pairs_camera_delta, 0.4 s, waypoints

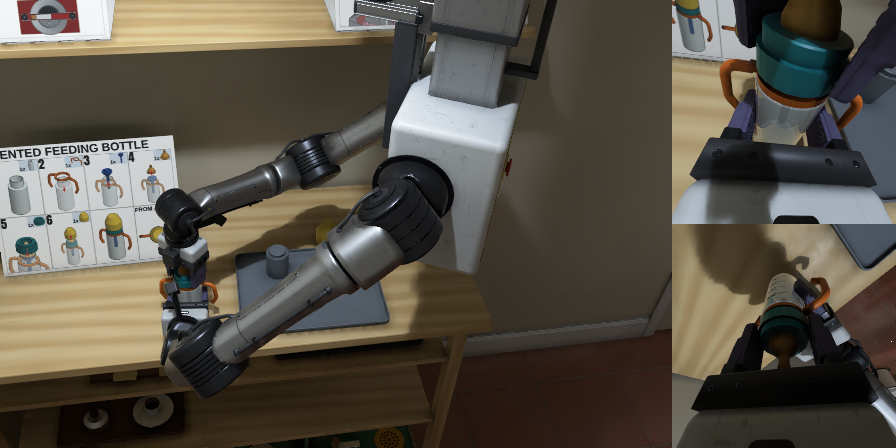R -324 105 1559, -5 75 66, 85 37 -36, 57. L -328 162 1605, -8 -55 83, 100 -1 9, 59. Base. Camera 1253, 5 -75 -66

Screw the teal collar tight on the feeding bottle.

R: position x=+0 y=+0 z=+0 rotation rx=+0.1 ry=-0.1 rz=-0.1 grip=+11 | L: position x=+0 y=+0 z=+0 rotation rx=-0.1 ry=-0.1 rz=+0.0 grip=-10
